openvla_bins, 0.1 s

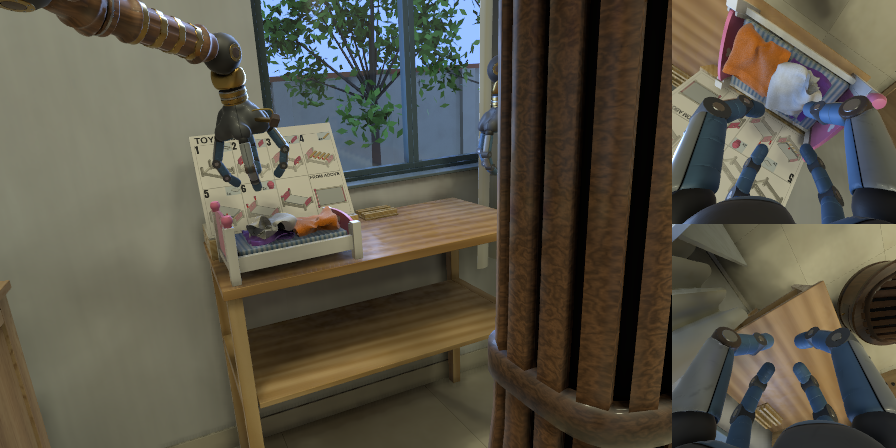R 494 -168 1362, 8 96 26, -80 22 -55, 48, tips 0 -34 179, 34 0 178, 0 34 178, -34 0 178. L -190 -117 1092, 17 84 51, 15 49 -86, 80, tips 0 50 179, 50 0 178, 0 -50 179, -50 0 179. Base. Camera 1144, -8 -96 -26

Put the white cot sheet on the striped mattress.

128 128 128 128 128 128 63 128 128 128 128 128 128 128 128 128 128 128 128 127 127 128 125 136 131 105 128 128 128 128 128 128 128 128 128 128 128 128 128 128 128
